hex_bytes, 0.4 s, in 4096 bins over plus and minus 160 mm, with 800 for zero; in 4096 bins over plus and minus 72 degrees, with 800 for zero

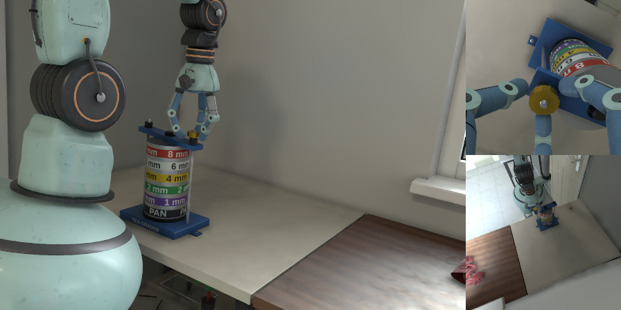R -67 187 961, 0 100 1, -74 0 67, 35, tips 0 -25 146, 23 13 147, -23 13 147. Base. Camera 1168, 2 23 97, 100 -10 0

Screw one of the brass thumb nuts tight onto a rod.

8008008007FC7F8D49BEE800800800800800800800800800800800800
